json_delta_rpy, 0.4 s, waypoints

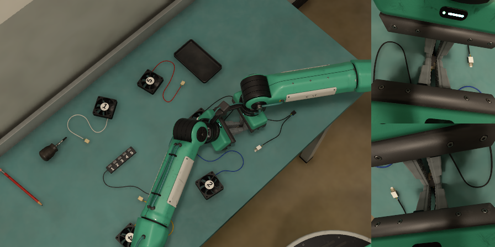R 604 97 14, -1 8 -100, 100 2 0, 9. L 604 124 16, 1 -71 -71, -100 -1 0, 9. Base. Camera 143 454 1489, 34 -13 -93, -44 -90 -4

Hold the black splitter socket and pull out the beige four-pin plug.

{"right": {"position": {"x": 0.1, "y": 0.0, "z": -0.1}, "rotation": {"roll": 0.0, "pitch": -0.1, "yaw": 0.0}, "grip": 0.00}, "left": {"position": {"x": -0.4, "y": 13.3, "z": 0.6}, "rotation": {"roll": 0.0, "pitch": -0.1, "yaw": -0.1}, "grip": 0.00}, "base": {"forward": 0.1, "left": 0.0, "turn_left": 0.0}}
